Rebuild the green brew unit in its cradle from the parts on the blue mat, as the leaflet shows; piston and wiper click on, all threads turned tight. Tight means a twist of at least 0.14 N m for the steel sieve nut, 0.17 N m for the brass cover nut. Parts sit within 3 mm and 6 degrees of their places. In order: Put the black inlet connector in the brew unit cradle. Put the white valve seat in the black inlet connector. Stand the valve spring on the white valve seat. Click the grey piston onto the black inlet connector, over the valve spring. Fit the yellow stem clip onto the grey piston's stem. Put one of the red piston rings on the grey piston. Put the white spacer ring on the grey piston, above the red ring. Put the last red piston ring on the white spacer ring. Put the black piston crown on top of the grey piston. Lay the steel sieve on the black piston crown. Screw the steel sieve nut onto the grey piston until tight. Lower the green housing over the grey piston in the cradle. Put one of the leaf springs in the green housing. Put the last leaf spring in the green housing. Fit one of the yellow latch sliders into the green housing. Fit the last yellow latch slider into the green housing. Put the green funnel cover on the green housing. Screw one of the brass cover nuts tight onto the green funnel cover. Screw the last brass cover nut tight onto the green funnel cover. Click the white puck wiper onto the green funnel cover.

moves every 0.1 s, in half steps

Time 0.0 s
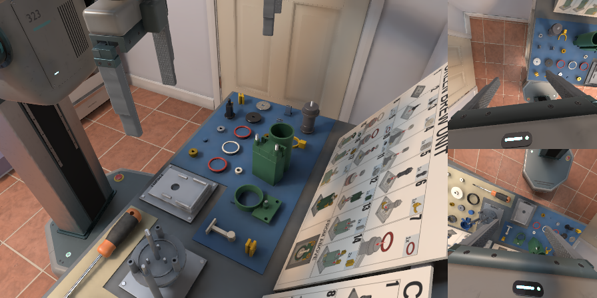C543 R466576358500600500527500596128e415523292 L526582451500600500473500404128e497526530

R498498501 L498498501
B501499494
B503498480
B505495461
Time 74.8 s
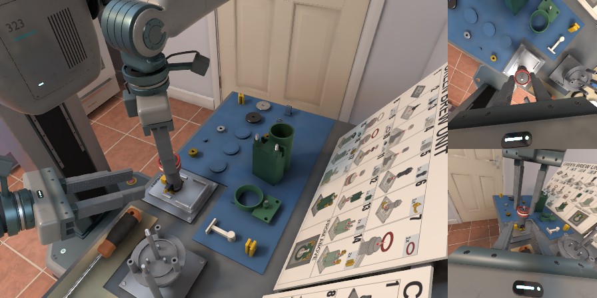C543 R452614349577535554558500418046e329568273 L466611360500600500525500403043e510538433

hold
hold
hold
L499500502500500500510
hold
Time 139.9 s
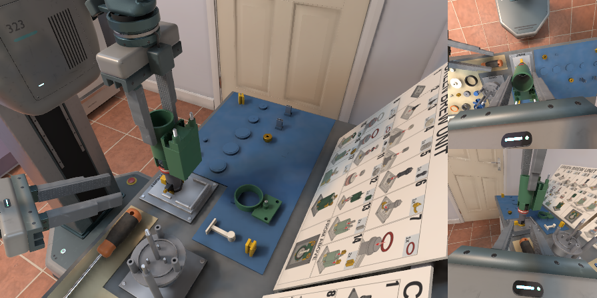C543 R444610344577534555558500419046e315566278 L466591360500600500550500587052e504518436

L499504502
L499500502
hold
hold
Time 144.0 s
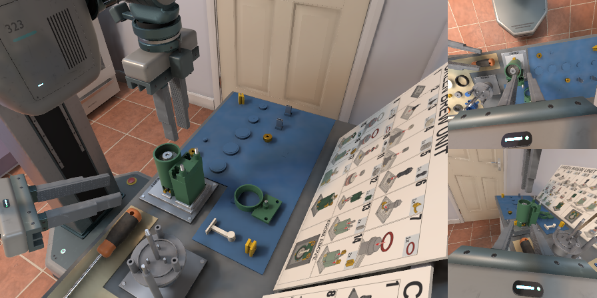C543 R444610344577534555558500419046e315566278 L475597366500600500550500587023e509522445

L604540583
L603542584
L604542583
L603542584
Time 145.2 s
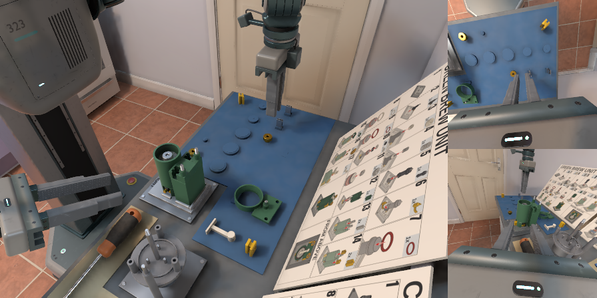C543 R444610344577534555558500419046e315566278 L524617405500600500549500587016e521540491

L529524524
L511512511
hold
hold
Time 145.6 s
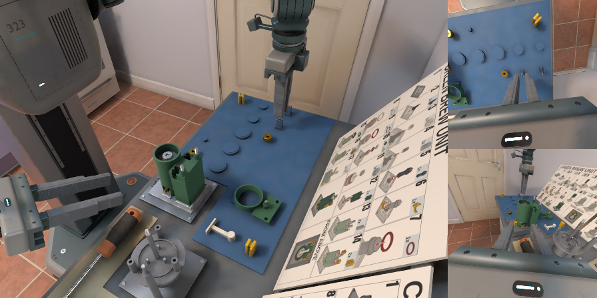C543 R444610344577534555558500419046e315566278 L529621409500600500549500587016e521543493

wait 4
L500498500
hold
hold
hold
L498514501
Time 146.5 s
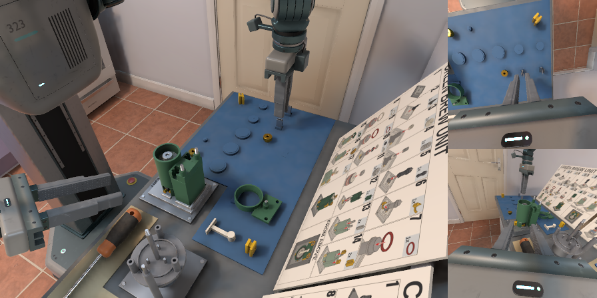C543 R444610344577534555558500419046e315566278 L529621409500600500549500587016e521543493

L497528503
L497538503
L499534504
L499522502
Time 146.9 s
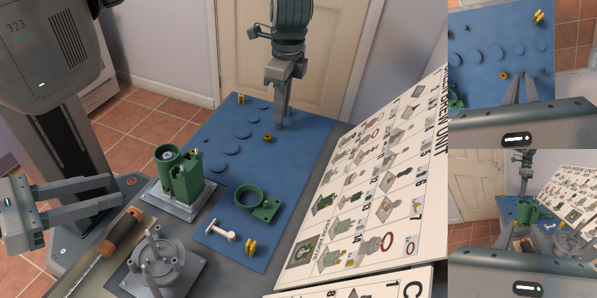C543 R444610344577534555558500419046e315566278 L529627409500600500549500587016e522545493

L499510502
hold
hold
L499498502500500500484
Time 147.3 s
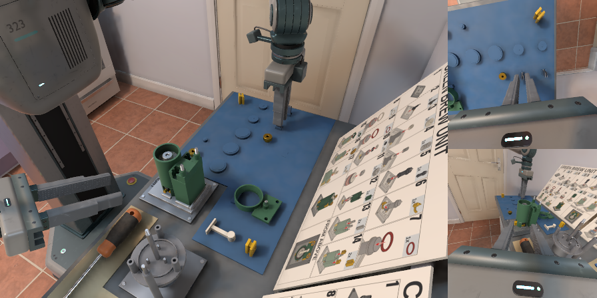C543 R444610344577534555558500419046e315566278 L529628409500600500549500587016e522546493

hold
hold
hold
L498496501
L498476501e498484499
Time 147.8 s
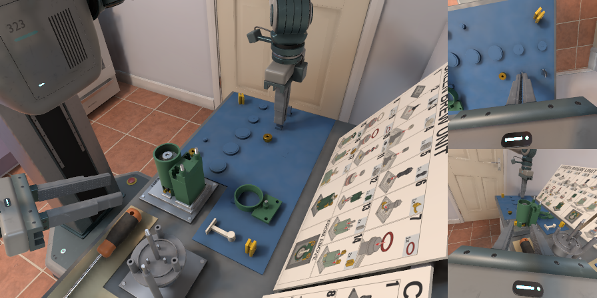C543 R444610344577534555558500419046e315566278 L529628409500600500549500587005e522546492

L494454498e496472499
L475436479e496462478
L450432455e496460455
L427436432e496460431
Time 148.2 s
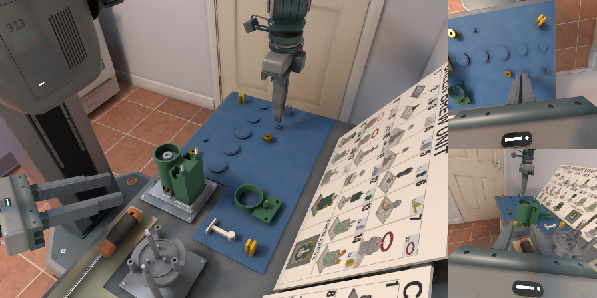C543 R444610344577534555558500419046e315566278 L526620406500600500549500587005e521541490

L415440418e494460417
L409446415e491462406
L407446414e487462405
L407446414e483464404
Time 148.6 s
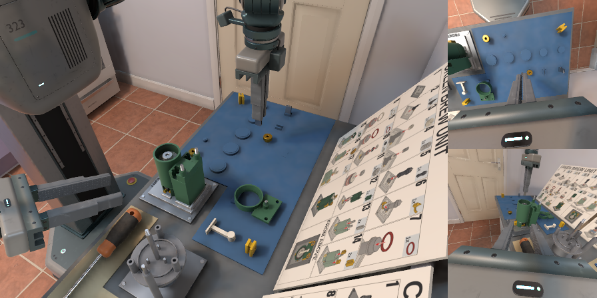C543 R444610344577534555558500419046e315566278 L512610391501600500549499587005e520534476

L407446414e477462402
L408448412
L408448412
L408448412
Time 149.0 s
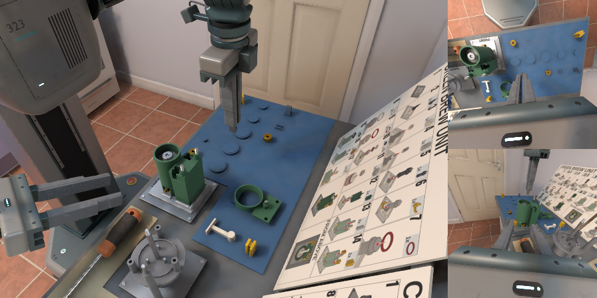C543 R444610344577534555558500419046e315566278 L497602376500600501549499587005e516527459

L407446414
L407448414
L409450415
L416474421
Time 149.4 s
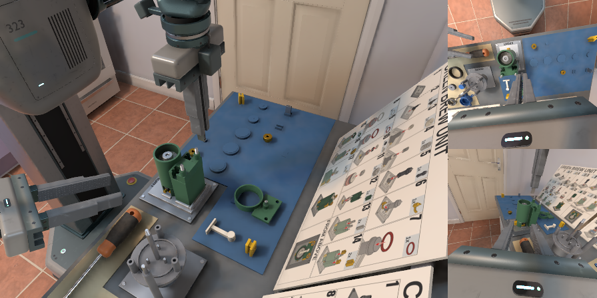C543 R444610344577534555558500419046e315566278 L482593361500600501549499587005e508521442

L427500432
L452530458
L476546481
L492540498
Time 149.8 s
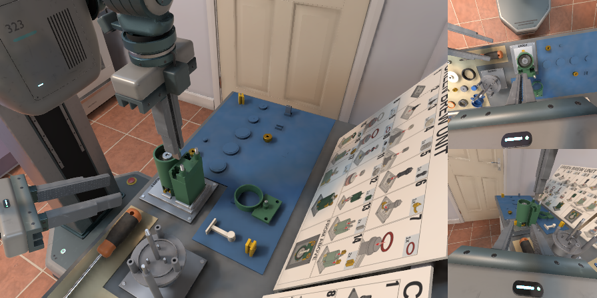C543 R444610343577534555558500419046e315566278 L473595352501600501549499587005e503522431

hold
hold
hold
hold
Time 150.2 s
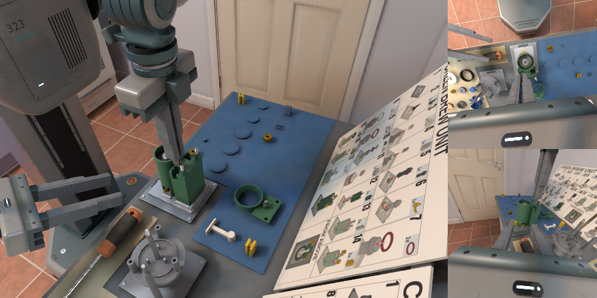C543 R444610344577534555558500419046e315566278 L472599352500600500549500587005e504524431

hold
L499506502
L499514502
L498518501
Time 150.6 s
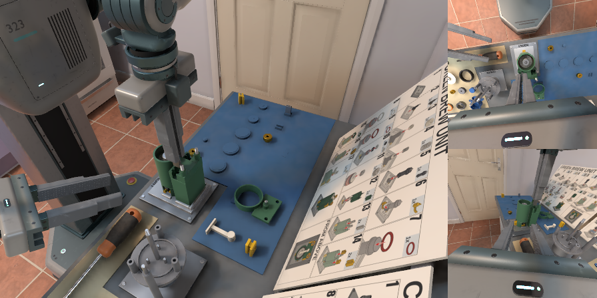C543 R444610344577534555558500419046e315566278 L472600352500600500549500587005e504524431

L499518502
hold
hold
hold
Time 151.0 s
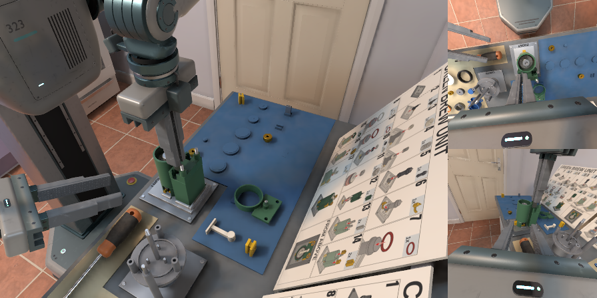C543 R444610344577534555558500419046e315566278 L472602352500600500549500587005e504526430

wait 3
L499498504
hold
hold
L499506504
L499512504
L499514504
L499508504498502499510e500500500
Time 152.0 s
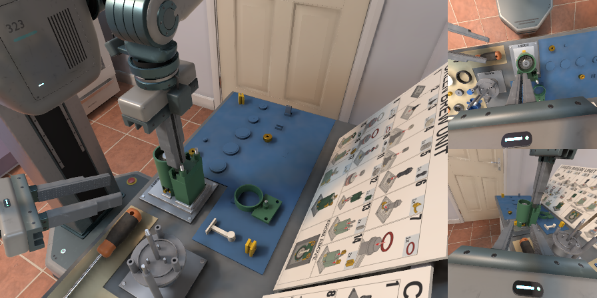C543 R444610344577534555558500419046e315566278 L472604352500600500549500587005e505527430

L499502504498502499509
hold
L499498504500500500500
L499494502
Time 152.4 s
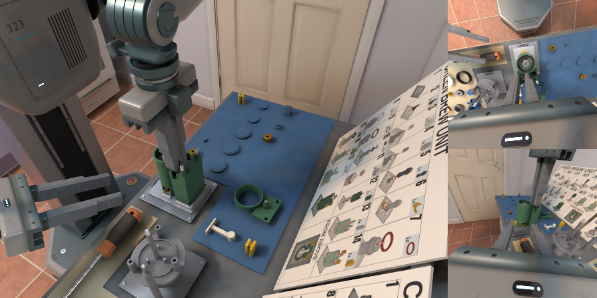C543 R444610344577534555558500419046e315566278 L472604352501600500550500587014e504526431

L499474502
L502454507
L520446524
L541456549500500500503
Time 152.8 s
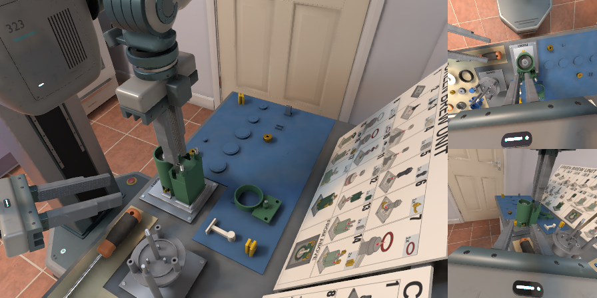C543 R444610344577534555558500419046e315566278 L473599353501600500550500587014e504523432

L565482572
L577508588
L586526594
L586532596
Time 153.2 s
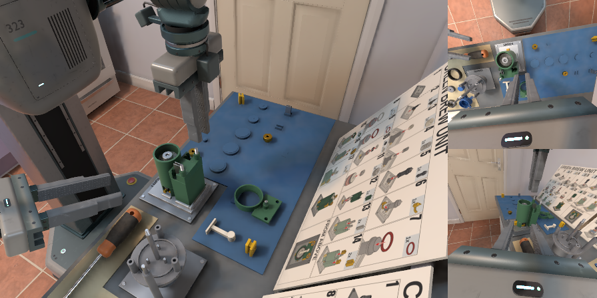C543 R444610344577534555558500419046e315566278 L483598364500600500550500587017e511524447

L586532596
L586534596
L587534599
L589534597e526532603
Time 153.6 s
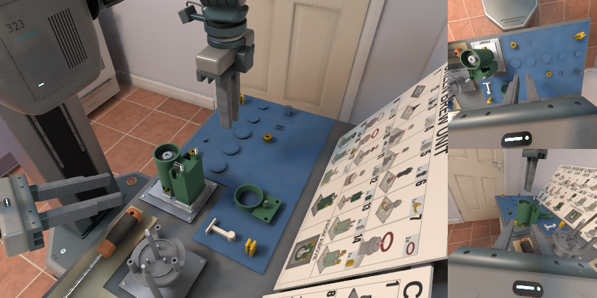C543 R444610344577534555558500419046e315566278 L499604381500600500550500587017e517529465

L587532597e519528603
L587534597500498500500e514528599
L586534596
L587534597
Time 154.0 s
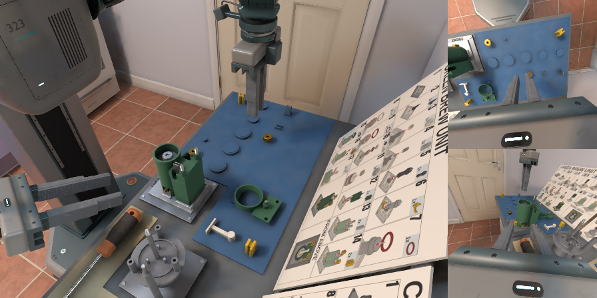C543 R444610344577534555558500419046e315566278 L514610397500600499549501587017e520534482

L587534599
L587534597
L582532593
L576530585e493524569
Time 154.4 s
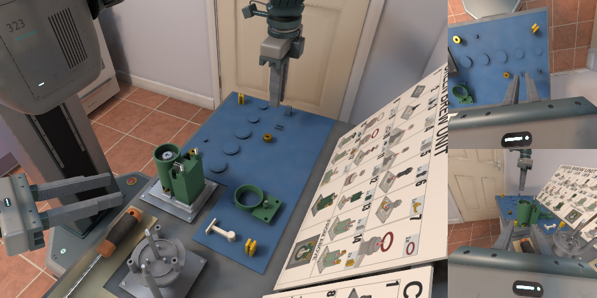C543 R444610344577534555558500419046e315566278 L528616413500600499549501587017e520540498

L562530569
L544530550
L525522530
hold
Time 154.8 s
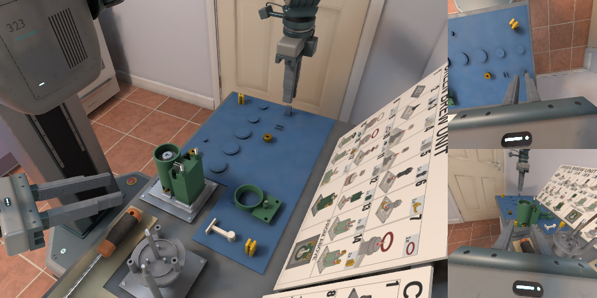C543 R444610344577534555558500419046e315566278 L537621423500600499549501587017e519543506

hold
hold
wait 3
L498498499
hold
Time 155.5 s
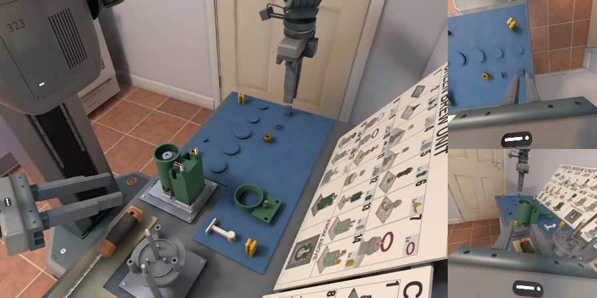C543 R444610344577534555558500419046e315566278 L537621423500600500549500587017e519544506

hold
hold
hold
L498514501
L498530501
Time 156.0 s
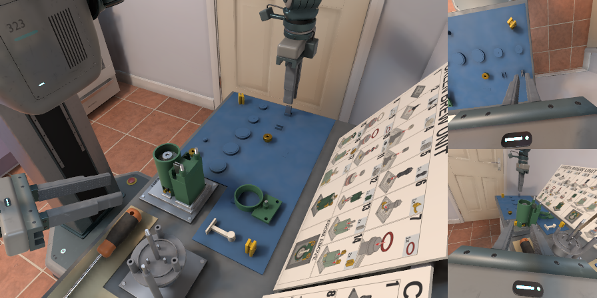C543 R444610344577534555558500419046e315566278 L537622423500600500549500587017e519544506

L498538501
L499534502
L499522502
hold
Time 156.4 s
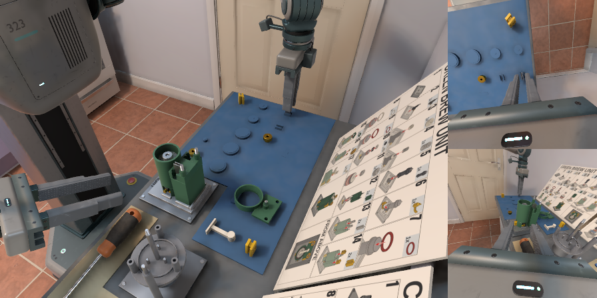C543 R444610344577534555558500419046e315566278 L537628423500600500549500587017e520547505

hold
hold
L498498501500500500483
hold
hold
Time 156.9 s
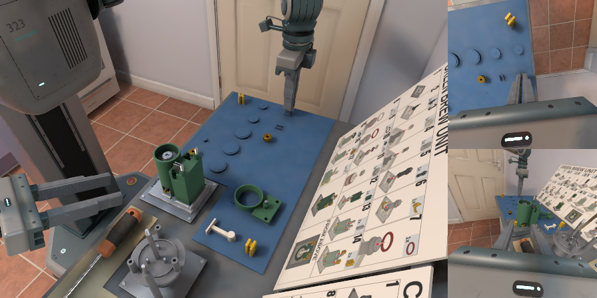C543 R444610344577534555558500419046e315566278 L537628423500600500549500587005e520547505

hold
L499486502
L499464502
L487442488
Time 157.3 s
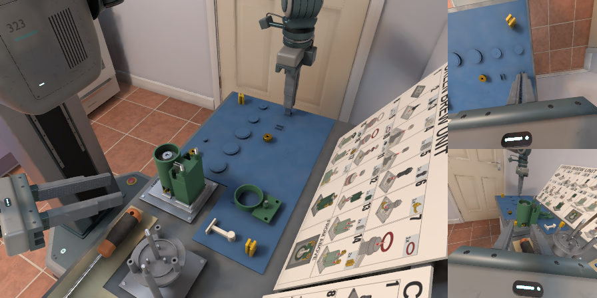C543 R444610344577534555558500419046e315566278 L537625423500600500549500587005e520546505

L464434465
L439436442e503456445
L424440423
L415444416
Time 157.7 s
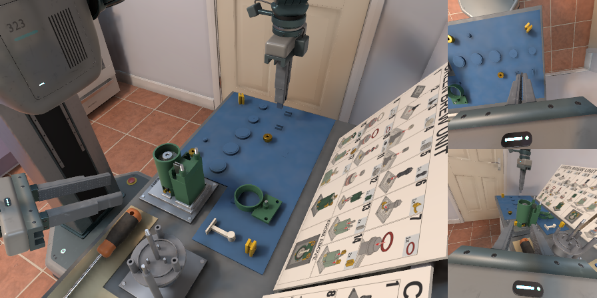C543 R444610344577534555558500419046e315566278 L528615413500600500549500587005e520540499

L412448412
L410450413
L410450411
L410448413
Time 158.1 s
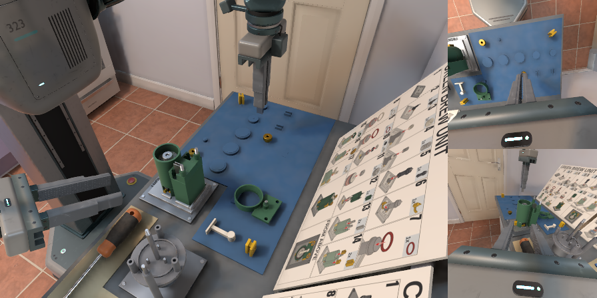C543 R444610344577534555558500419046e315566278 L515607400500600500549500587005e520533484

L410450413e484458400
L412448413
L412448413
L412448413
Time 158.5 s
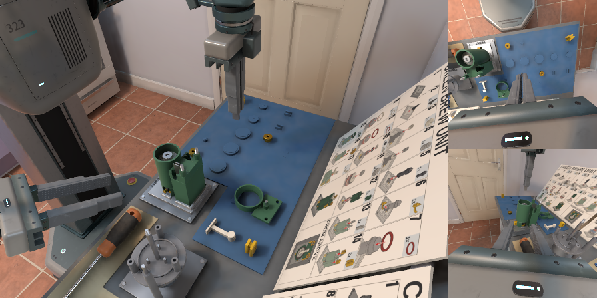C543 R444610344577534555558500419046e315566278 L499598383500600500549500587005e517526468

L412448413
L412450412
L410450413
L417470419
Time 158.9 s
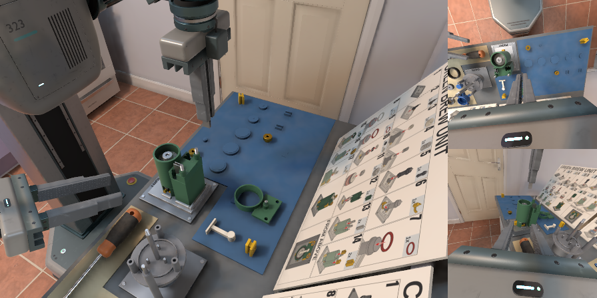C543 R444610344577534555558500419046e315566278 L486591369500600500549500587005e511520451

L426506430
L447540450e477514433
L471560471
L488552490
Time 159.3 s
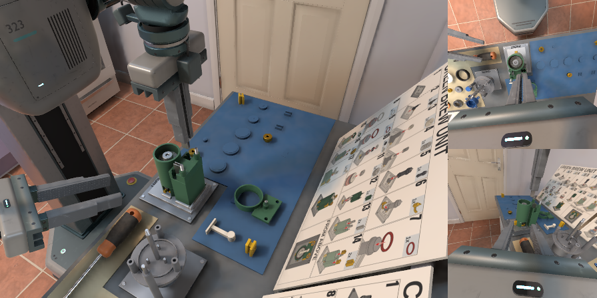C543 R444611344577534555558500419046e315566278 L476596359500600500549499587005e506520438

L496532501
L499512504
hold
hold
hold
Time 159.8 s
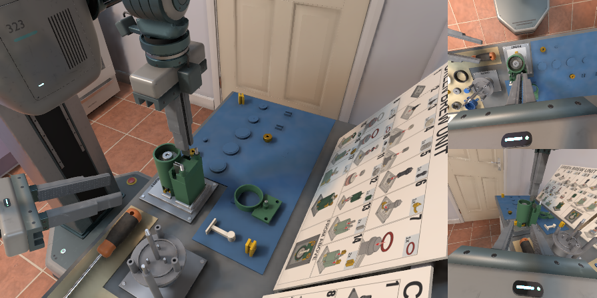C543 R444610344577534555558500419046e315566278 L476599359500600500549500587005e507523438

hold
hold
L501498504
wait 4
L499506504
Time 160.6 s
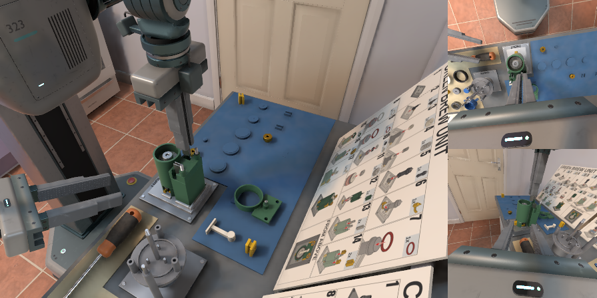C543 R444610344577534555558500419046e315566278 L476599359500600500549500587005e507523438

L499512504
L499518504
L499516504
hold
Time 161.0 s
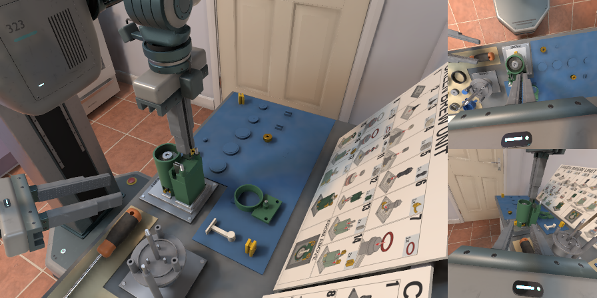C543 R444610344577534555558500419046e315566278 L476602359500600500549500587005e507524438

hold
L499500502
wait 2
L499506504
L499512504
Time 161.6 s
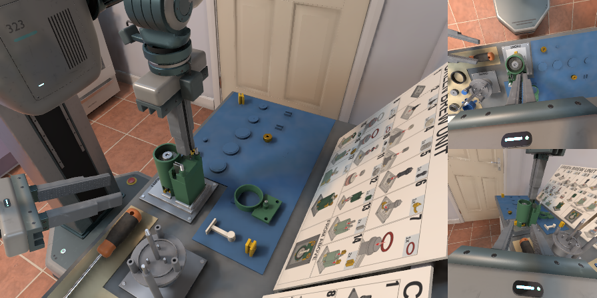C543 R444610344577534555558500419046e315566278 L476602359500600500549500587005e507524438

L499514504
L499508502500500500510
L499502502500500500509
hold
